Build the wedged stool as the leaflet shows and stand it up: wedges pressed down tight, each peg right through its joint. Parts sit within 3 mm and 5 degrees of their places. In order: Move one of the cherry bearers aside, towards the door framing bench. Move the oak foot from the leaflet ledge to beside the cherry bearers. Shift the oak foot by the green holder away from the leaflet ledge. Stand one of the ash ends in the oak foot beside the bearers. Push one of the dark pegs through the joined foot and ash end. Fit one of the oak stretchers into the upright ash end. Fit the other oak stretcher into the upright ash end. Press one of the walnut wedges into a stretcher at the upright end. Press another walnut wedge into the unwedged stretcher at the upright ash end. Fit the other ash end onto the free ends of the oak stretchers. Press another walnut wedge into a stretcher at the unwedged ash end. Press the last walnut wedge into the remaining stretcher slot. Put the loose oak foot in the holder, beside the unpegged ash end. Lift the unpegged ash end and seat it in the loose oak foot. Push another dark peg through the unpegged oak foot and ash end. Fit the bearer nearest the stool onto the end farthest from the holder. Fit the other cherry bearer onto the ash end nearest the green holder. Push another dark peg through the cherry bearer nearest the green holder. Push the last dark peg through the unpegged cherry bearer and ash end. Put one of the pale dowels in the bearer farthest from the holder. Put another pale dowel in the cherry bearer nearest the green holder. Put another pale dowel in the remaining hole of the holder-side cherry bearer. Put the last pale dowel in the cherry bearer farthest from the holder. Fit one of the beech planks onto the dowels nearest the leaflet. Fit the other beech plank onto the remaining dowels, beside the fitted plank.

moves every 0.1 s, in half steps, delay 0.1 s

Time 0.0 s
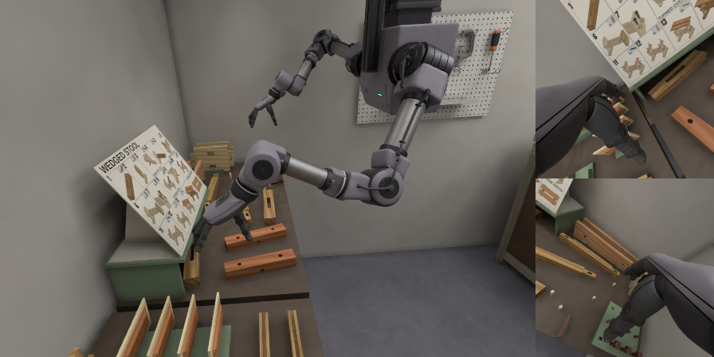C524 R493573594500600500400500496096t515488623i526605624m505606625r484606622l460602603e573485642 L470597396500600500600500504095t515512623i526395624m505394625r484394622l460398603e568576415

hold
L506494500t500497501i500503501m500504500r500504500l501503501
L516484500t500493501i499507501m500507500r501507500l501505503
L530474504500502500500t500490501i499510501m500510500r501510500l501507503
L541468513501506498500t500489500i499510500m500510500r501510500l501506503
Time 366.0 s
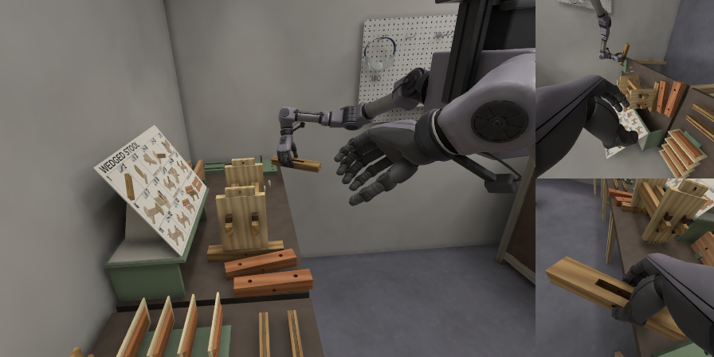C524 R528620582533594504454519413037t515519624i523570625m505573626r487572622l467572609e594566570 L535548356430570512483500401046t515484624i523423625m505423625r486422622l465422609e619569324

hold
R500498500501500498500
hold
hold
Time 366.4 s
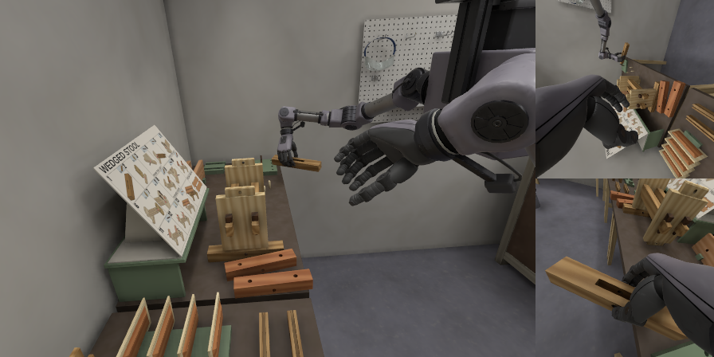C524 R528619582533594504455519413037t515519624i523570625m505573626r487572622l467572609e593566569 L535548356430570512483500401046t515484624i523423625m505423625r486422622l465422609e619569324

hold
hold
R499500502
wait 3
B503498502
B512493509
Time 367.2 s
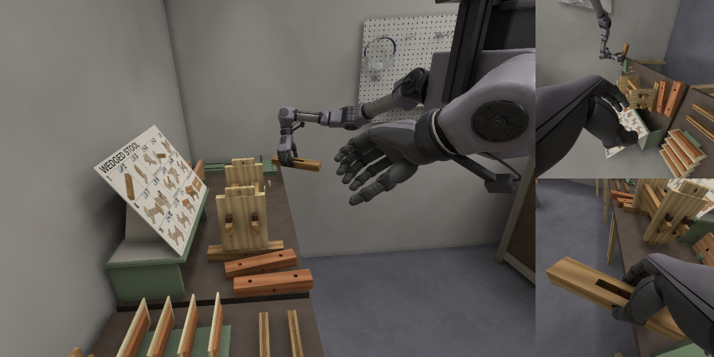C524 R528620582533594504455519413037t515519624i523570625m505573626r487572622l467572609e592566569 L535548356430570512483500401046t515484624i523423625m505423625r486422622l465422609e618569324

B525486518
B536480526
B545475532
B551473537
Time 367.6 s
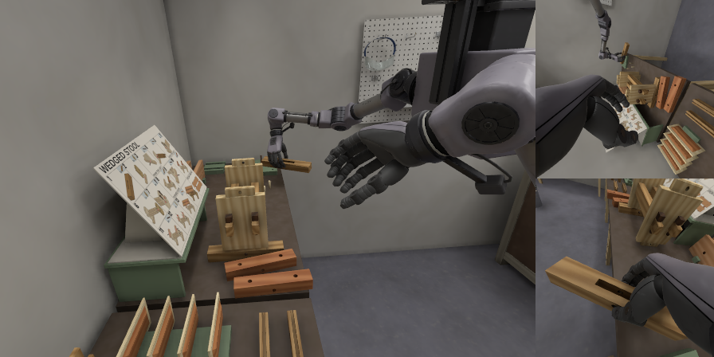C524 R508620579533594506460519410037t515519624i523570625m505573626r487572622l467572609e568566570 L528548353429570507489500401046t515484624i523423625m505423625r486422622l465422609e612569327

B553472538
R498498499t500533490i499486497m500489496 B550474536
B544477531
B534482524
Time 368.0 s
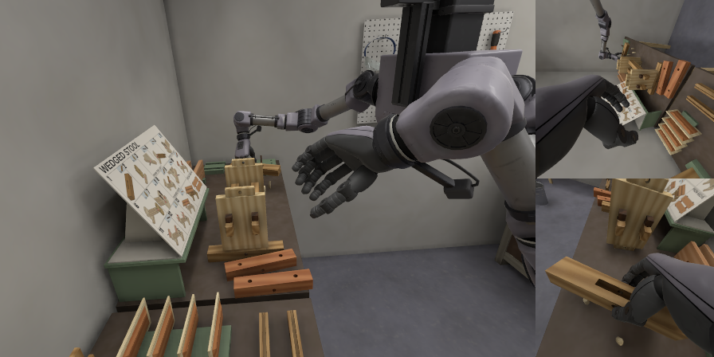C524 R469619569532594510471520406037t515519624i523570625m505573626r487573622l467572609e531566566 L515547347428570499500500400046t515484624i523423625m505423625r486422622l465422609e602569330

B523487517
B510494508
hold
hold
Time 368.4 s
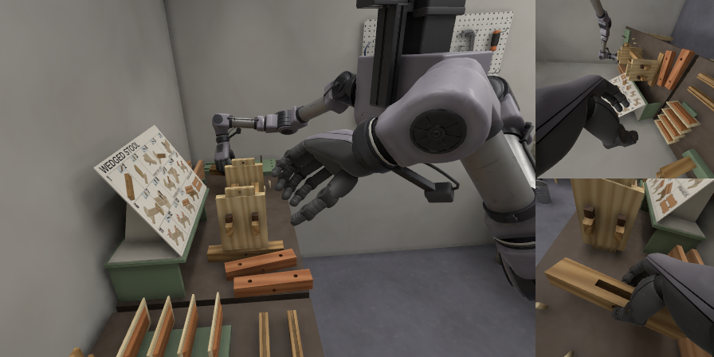C524 R454619564532594511475520405037t514519624i523570625m505572626r487573622l467572609e521566565 L510547344429570496505500400046t515484624i523423625m505423625r486422622l465422609e598569331

hold
hold
hold
hold
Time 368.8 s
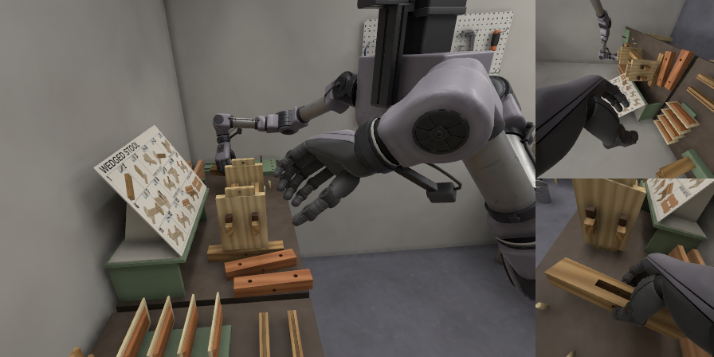C524 R455619564532594511474519405037t514519624i523570625m505572626r487573622l467572609e521566565 L511548344429570496505500400046t515484624i523423625m505423625r486422622l465422609e599569331

R505502494499496502500
R513506487496492502500
R529512475492484504500
R542518462487478503500
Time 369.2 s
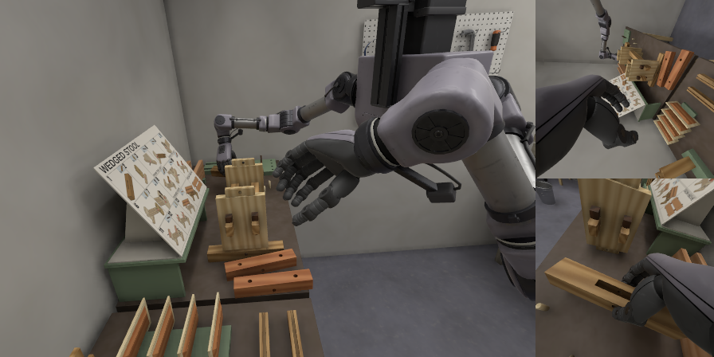C524 R458621561529595510481516403037t514519624i523570625m505572626r487573622l467572609e525566568 L510548344429570496505500400046t515484624i523423625m505423625r486422622l465422609e599569331

R556522448483474501500
R563520443482474500500
R559522448483476499500
R544526456484482497500t502533489i500487496r500497500l500497500
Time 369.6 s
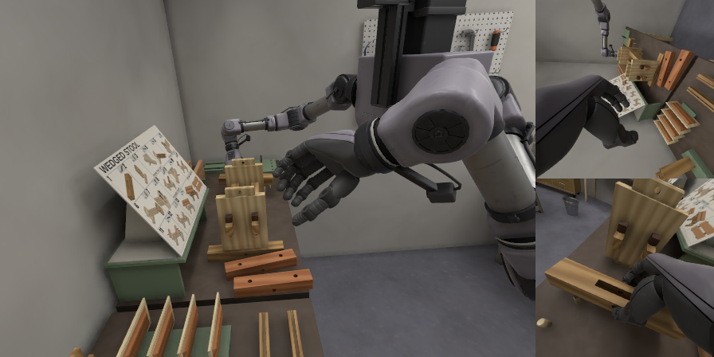C524 R471626549527596504500505400037t514519624i523570625m505572626r487573622l467572609e533565574 L511548344429570497505500400046t515484624i523423625m505423625r486422622l465422609e599569331

R513534469488488495500
R487540481493492496500
R476534485i500487497r500496499l500497500
R478524492
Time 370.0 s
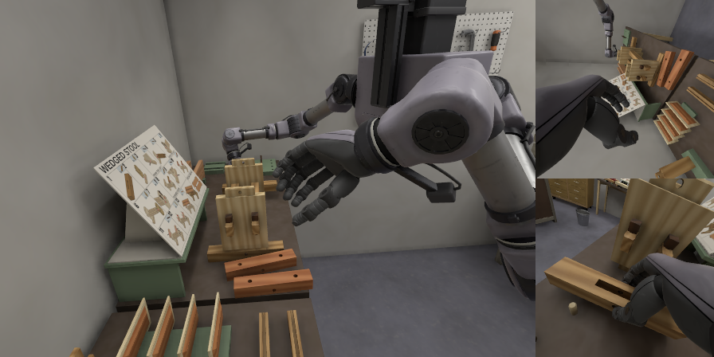C524 R471634544529596500506498400037t514519624i523570625m505573626r487573622l467573609e531574566 L510548344429570496505499400046t515484624i523423625m505423625r486422622l465422609e598569331

R487512497
hold
hold
hold
hold
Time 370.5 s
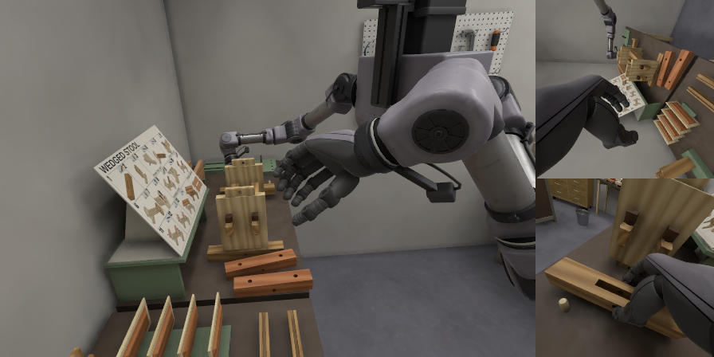C524 R469636543529596500506498400037t515519624i523570625m505573626r487573622l467573609e529576563 L511548344429570496505500400046t515484624i523423625m505423625r486422622l465422609e599569331

Rt503533490i500487497r500496499l499497500
R500498500
hold
hold
R500510500498500499500
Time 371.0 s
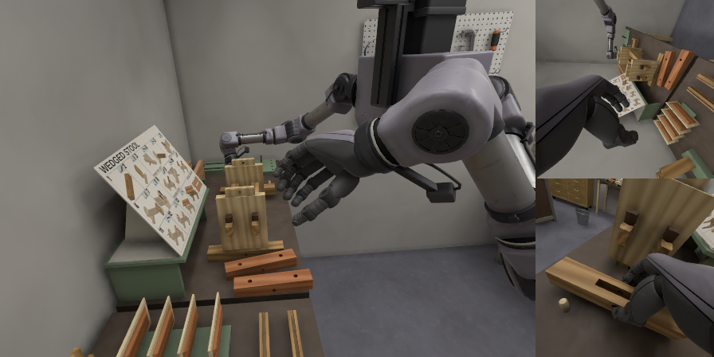C524 R469636543529596500506498400037t515519624i523570625m505573626r487573622l467572609e529576563 L511548344429570496505500400046t515484624i523423625m505423625r486422622l465422609e599569331

R502520501500500497500
R501524498
R500522500
R499518502
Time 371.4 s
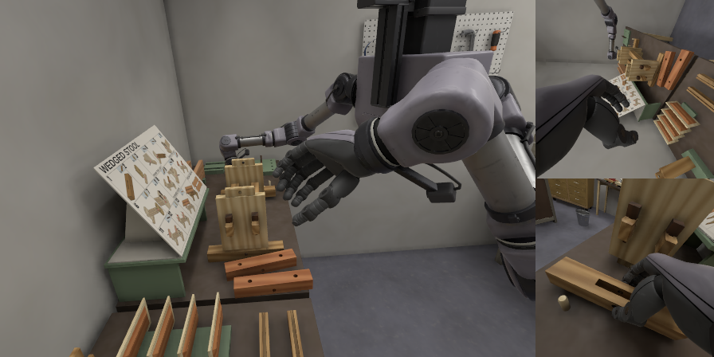C524 R470640543531595500506498400037t515519624i523570625m505573626r487573622l467572609e528579560 L511548344429570496505500400046t515484624i523423625m505423625r486422622l465422609e599569331

R500510500
hold
hold
hold
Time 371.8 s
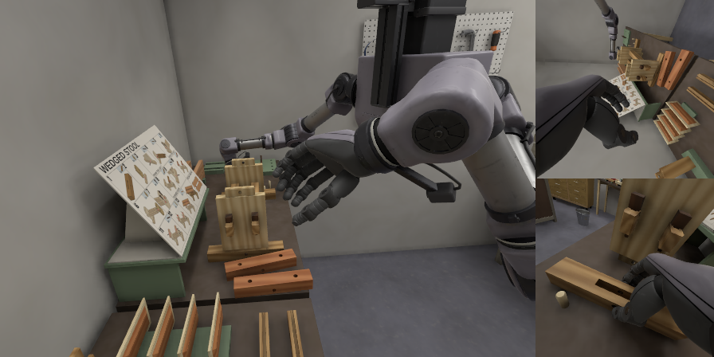C524 R470642543530595500506498400037t515519624i523570625m505573626r487573622l467572609e528580559 L511548344429570496505500400046t515484624i523423625m505423625r486422622l465422609e599569331

R499500502t500517496i500493498m500494498r500498500l500499500
Rt500501500i500499500m500499500r500499500l500500501
Rt500499500i500501500m500501500r500501500l500501500
hold
R500500500t500501500i500501500m500501500r500502500l500501499
Rt500500499i500501500m500501500l500502500
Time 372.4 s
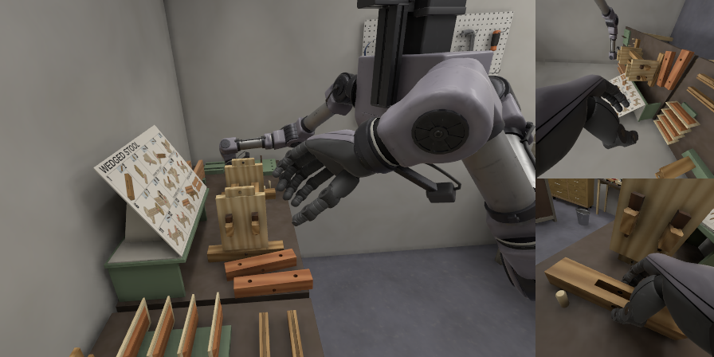C524 R470642544530595500506498400041t515517625i523572625m505574626r487575622l466574609e528580559 L510548344429570496505500400046t515484624i523423625m505423625r486422622l465422609e599569331

Rt500496500i500505500m500505500r500505500l499505500
Rt500493500i501510500m500507500r499508500l498508500
Ri501510500m500507499r499508500l498508500
Rt500497500i500505500r500504500l499504500
hold
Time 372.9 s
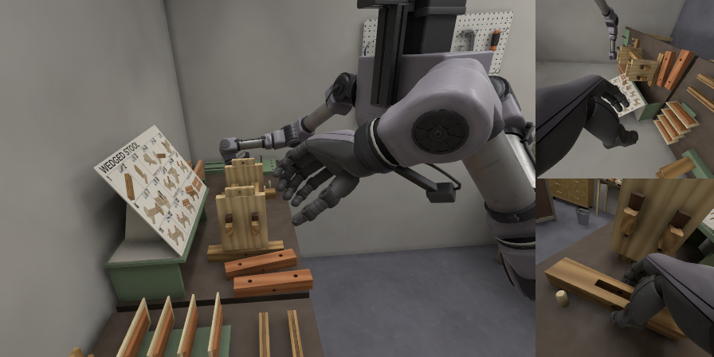C524 R470642544530595500506498400056t515510624i524582625m505582625r486583622l464583610e528580559 L511548344429570496505500400046t515484624i523423625m505423625r486422622l465422609e599569331

Rt500501500
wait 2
R497492500t500504500i500496500m500497500r500497500l501497500
R493480499t500505500i500495500m500495500r500495500l501496500
R486460501t500505500i500495500r500495500l501496500
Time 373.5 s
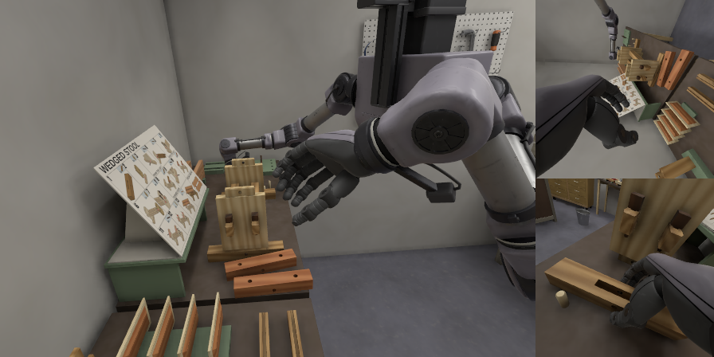C524 R469641543531595500506498400053t515513624i524580625m505581625r486581622l465581610e527579559 L511548344429570496505500400046t515484624i523423625m505423625r486422622l465422609e599569331

R482444503t500504500i500495500m500495500r500495500l501496500
R477434512499502502500t500504500m500496500r500496500l501496500
R473426519500502503500t500506499i500497500m500499500
R467418517504500508500t499500500i500499500m500499500l500500499
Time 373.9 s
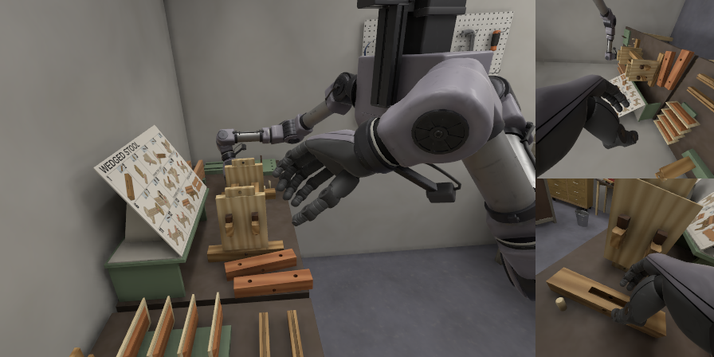C524 R465628545529596500505498400041t515518624i523575625m505575625r487575622l466576610e524573563 L511548344429570496505500400046t515484624i523423625m505423625r486422622l465422609e599569331

R462414508507500511500t500501500i500499500l500500499
R465410502507502511500t500499500i500501500l500500501
R466404497507502514500l500500501
R470402496507502516500
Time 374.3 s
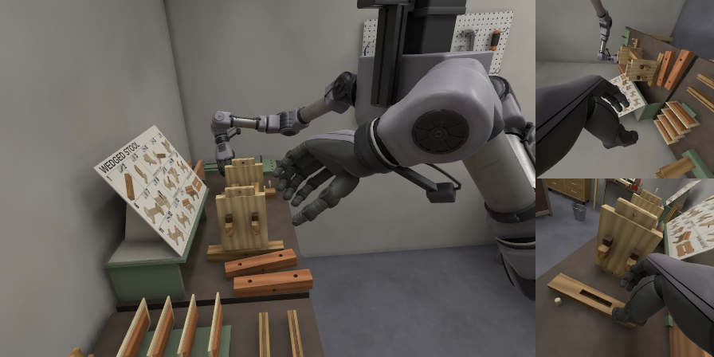C524 R457609547521598504505503400040t515520624i523574625m505575625r487575622l466576610e521564566 L511548344429570496505500400046t515484624i523423625m505423625r486422622l465422609e599569331

R475406492507502516500
R476416482506502518500
R472432468503500521500
R466458448498496524500
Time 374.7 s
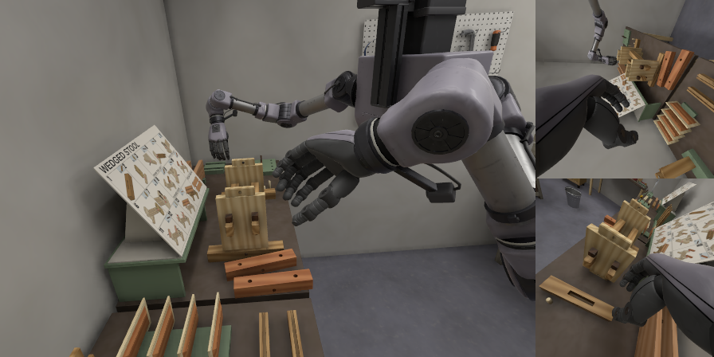C524 R450589544508599509502509400040t515519624i523575625m505575625r487575622l466575610e520558568 L510548344429570496505500400046t515484624i523423625m505423625r486422622l465422609e599569331

R460476430493494528500
R456484419490494531500
R456482416489494532500
R460478420489494532500
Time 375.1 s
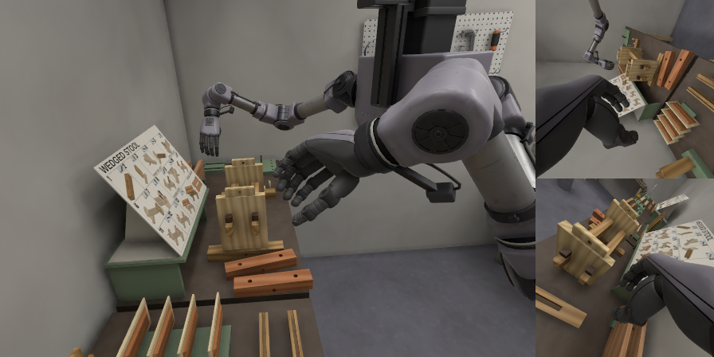C524 R440584528486599504505505400040t515519624i523575625m505575625r487575622l466575610e516563562 L510548344429570496505500400046t515484624i523423625m505423625r486422622l465422609e598569331

R465476426488494529500
R475480445490496521500
R484486466494498513500
R494494485
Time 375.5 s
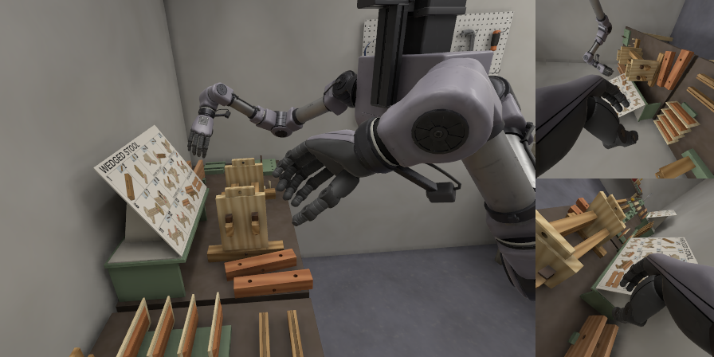C524 R433579514468595496508499400040t515519624i523575625m505575625r487575622l466575610e514567556 L510548344429570496505499400046t515484624i523423625m505423625r486422622l465422609e598569331

hold
R500500500499500502500
hold
hold
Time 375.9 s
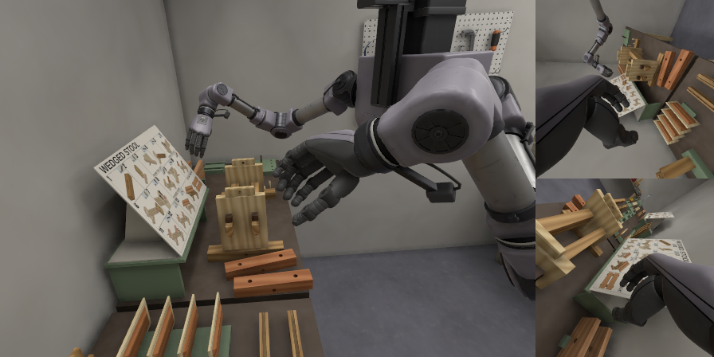C524 R432578513466594495508498400040t515519624i523575625m505575625r487575622l466575610e514567556 L510548344429570496505500400046t515484624i523423625m505423625r486422622l465422609e599569331

B499501500
B492503500
B480507500
R504504501 B467513500
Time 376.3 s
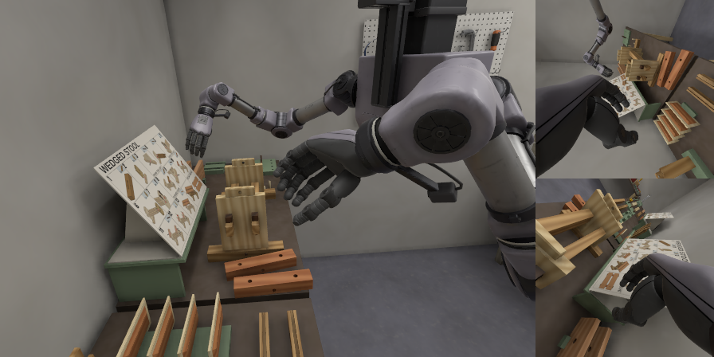C524 R434578513466594495508498400040t515519624i523575625m505575625r487575622l466575610e518567556 L513547344429570496505500400046t515484624i523423625m505423625r486422622l465422609e602569331

B455518500
B449520500
B446520500
B449519500
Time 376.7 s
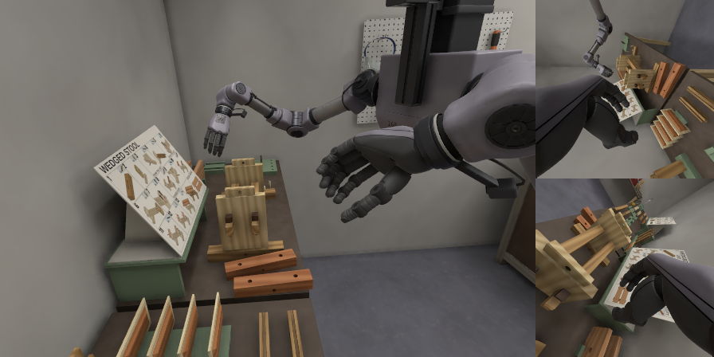C524 R456578514466594495508498400040t515519624i523575625m505575625r487575622l466575610e541567557 L534548345429570496505500400046t515484624i523423625m505423625r486422622l465422609e625569332

B454518500
B465514500
B477509500
hold
